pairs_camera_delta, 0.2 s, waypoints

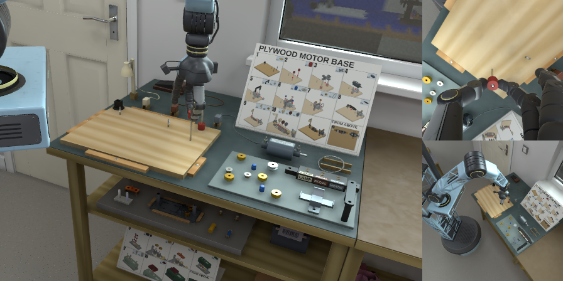R -56 -89 1210, -9 87 49, -32 -49 81, 17, tips 0 -21 175, 30 95 176, 0 19 177, -30 94 176. Base. Camera 615, 8 -87 -48

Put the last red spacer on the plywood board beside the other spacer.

position x=-5 y=+56 z=+31 rotation rx=-0.6 ry=+0.3 rz=-0.4 grip=-14 thumb thumb_x=+0 thumb_y=+10 thumb_z=-3 index index_x=+0 index_y=+0 index_z=+0 middle middle_x=+0 middle_y=-16 middle_z=-6 ring ring_x=+0 ring_y=+0 ring_z=+0 | base forward=+0 left=+0 turn_left=+0.0
